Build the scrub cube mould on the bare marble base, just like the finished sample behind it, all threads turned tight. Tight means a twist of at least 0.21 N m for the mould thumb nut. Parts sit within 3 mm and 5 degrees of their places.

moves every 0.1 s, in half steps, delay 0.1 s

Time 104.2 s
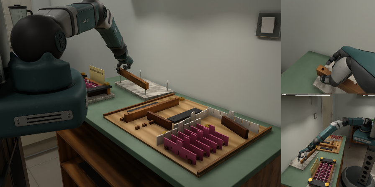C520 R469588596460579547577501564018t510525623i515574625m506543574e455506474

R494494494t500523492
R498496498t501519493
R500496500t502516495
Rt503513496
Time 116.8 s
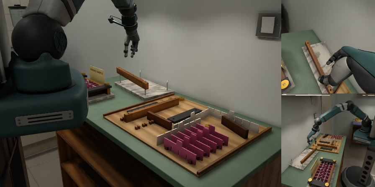C520 R484558555478597490550520584026t515518624i515575625m506543574e459468455

R542498376500520502500
R542500374500522502500
R542502372498522502500
R544500374498520502500
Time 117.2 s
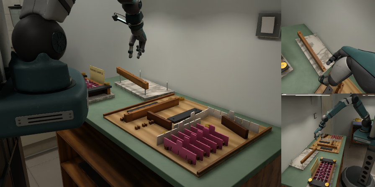C520 R492556527475597495563520575026t515518624i515575625m506543574e460451436

R544500374498520502500
R544500372498522500500
R544502372498522500500
R546502373498522500500
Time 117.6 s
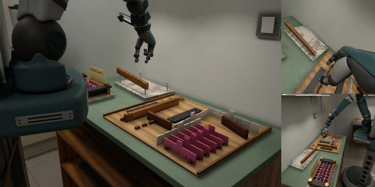C520 R500556502474597499574520564026t515518624i515575625m506543574e458443421

R546500373496522498500
R546500373496520498500
R543500380496520498500
R539500394496518498500
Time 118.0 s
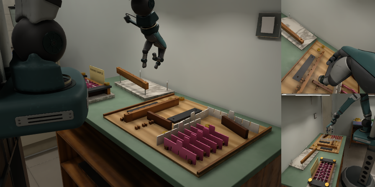C520 R509556476475597502583520552026t515518624i515575625m506543574e456439409

R531500418496514498500
R524502441496508498500
R516502467498504500500
R507500486498502500500
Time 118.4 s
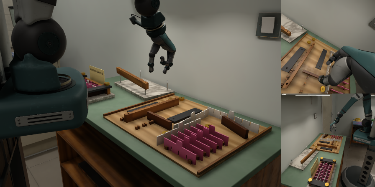C520 R513556462477597502587520544026t515518624i515575625m506543574e454438404

hold
hold
hold
hold
B497500500
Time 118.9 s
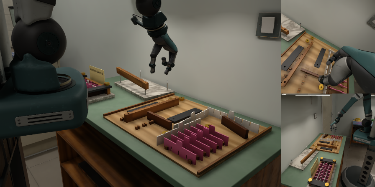C520 R514556461477597502588520544026t515518624i515575625m506543574e454438404

B489500500
B477500500
B464500500
B453500500
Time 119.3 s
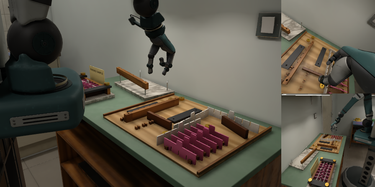C520 R508556459476597502588521544026t515518624i515575625m506543574e446438401

B445500500
B438500499
B434500499
B432500499
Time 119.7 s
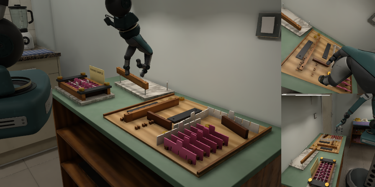C520 R486556452476597502588520544026t515518624i515575625m506543574e422438394

B434500500
B437500500
B443500500
B451500500
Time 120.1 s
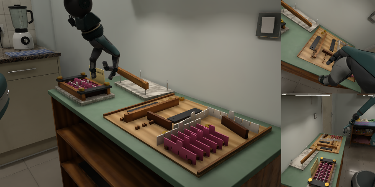C520 R460556444477597502588520544026t515518624i515575625m506543574e397438386

B462500500
B474500500
B486500500
B496500502
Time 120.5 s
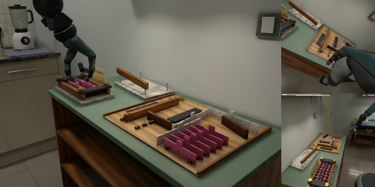C520 R446556440477597502588520544026t515518624i515575625m506543574e385438382

B500500508
B501500517
R500500500 B500500527
R498500500 B500500536
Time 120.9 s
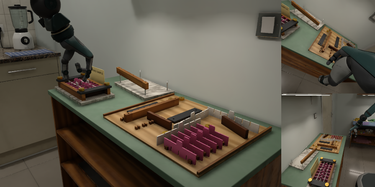C520 R443556442476597501586520546026t515518624i515575625m506543574e385438384

B500500544
B500500552
R500500502 B500500559
B500500565
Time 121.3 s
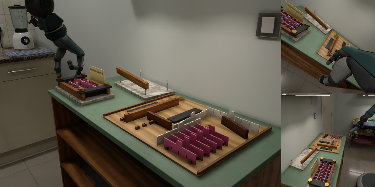C520 R432556453476597498579520557026t515518624i515575625m506543574e382438388

B500500571
B500500576
R498498500 B500500579
B500500582
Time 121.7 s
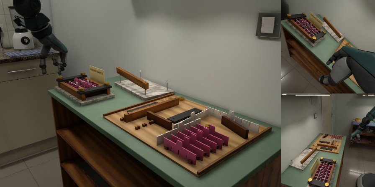C520 R412556467477597493566520573026t515518624i515575625m506543574e377438393

B500500585
B500500586
B500500585
B500500585
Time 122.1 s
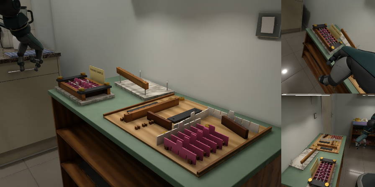C520 R386556478480597488546520586026t515518624i515575625m506543574e369438397

B500500584
B500500581
B500500577
B500500572
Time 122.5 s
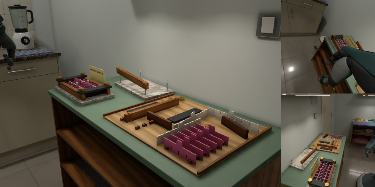C520 R359556482483597484524520595026t515518624i515575625m506543574e362438399

B500500566
B500500560
B500500553
R500500500 B500500545
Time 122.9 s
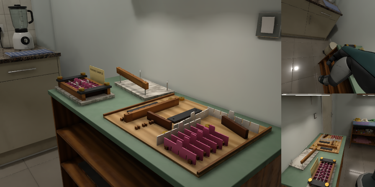C520 R337556480486597481506520598026t515518624i515575625m506543574e356438399

R502500500 B500500537
B500500529
B500500520
B500500511
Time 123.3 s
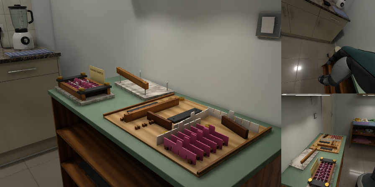C520 R326556478488597479496520598026t515518624i515575625m506543574e353438399

R502500500 B502500503
B509500500
B520500499
B531500499
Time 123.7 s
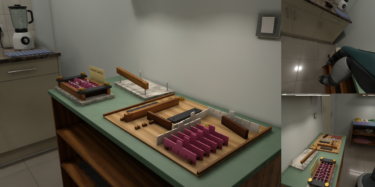C520 R325556479489597480495520598026t515518624i515575625m506543574e353438403

B540500499
B549500500
B556500500
B563500500
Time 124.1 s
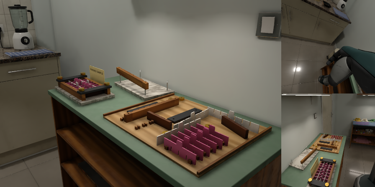C520 R327556497489597480495520598026t515518624i515575625m506543574e356438422

B567500500
B570500500
B570500500
B570500500
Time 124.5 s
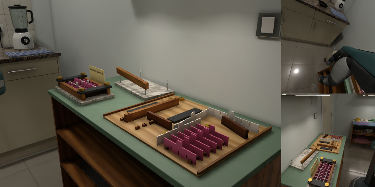C520 R330556525489597479495520598026t515518624i515575625m506543574e359438451

B567500500
B564500500
B558500500
B551500500
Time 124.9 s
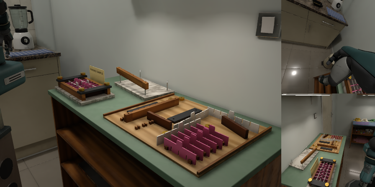C520 R333556553489597479495520598026t515518624i515575625m506543574e362438477

B542500500
B533500500
B523500500
B512500500
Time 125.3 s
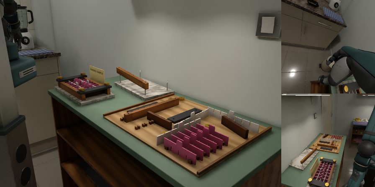C520 R335556569489597479495520598026t515518624i515575625m506543574e363438492

B503500495
B499500484
B499500468
B500500452
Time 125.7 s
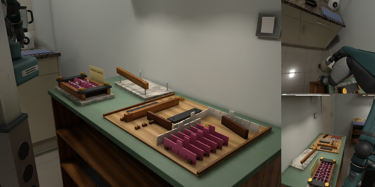C520 R338556571488597480498520598026t515518624i515575625m506543574e365438493

R502502502 B500500439
R502500500 B500500431
B500500427
B500500427
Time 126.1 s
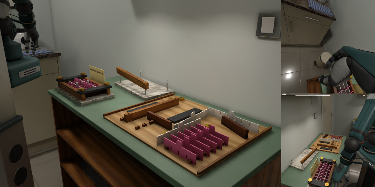C520 R359556575485597482515520597026t515518624i515575625m506543574e371438493

B500500431
B500500438
B500500451
B500500465
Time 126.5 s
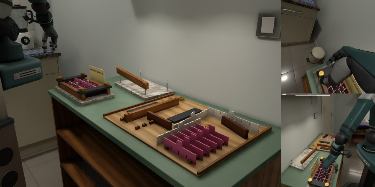C520 R381556574482597485533520592026t515518624i515575625m506543574e377438491

B500500482
R498500500
hold
hold
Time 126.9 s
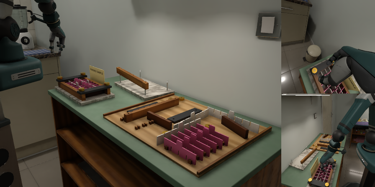C520 R386556574481597486538520590026t515518624i515575625m506543574e378438491

hold
Rt500495500i506492500m499497493
Ri505491501m499498492
Ri504483496m499498492
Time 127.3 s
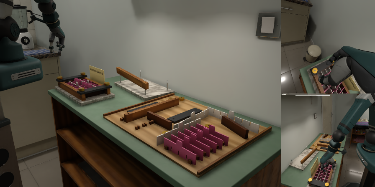C520 R386556574481597486538520590025t515516624i519571626m506542571e378438491

Ri502483495m500499495
Ri501484494
Ri500485493
Ri499486492
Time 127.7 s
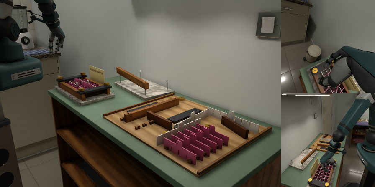C520 R386556574481597486538520590017t515514624i521551620m505541564e378438491

Ri498486491
Ri497490492
Ri497494493
Ri500496495
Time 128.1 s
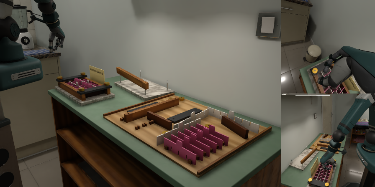C520 R386556574481597486538520590009t515514624i519535610m505540564e378438491

Ri501497495
R504500500i501498495
R520502505502506500500i500498495
R539504510506512500500i500499495
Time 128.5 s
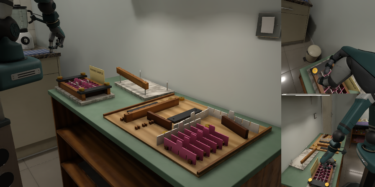C520 R387556574481597486538520590007t515513624i519531603m505540564e378438492

R569506518510518499500i500499495
R593508524514524497500i500499495
R612510529516530497500i500499495
R622510532518532497500i500499495
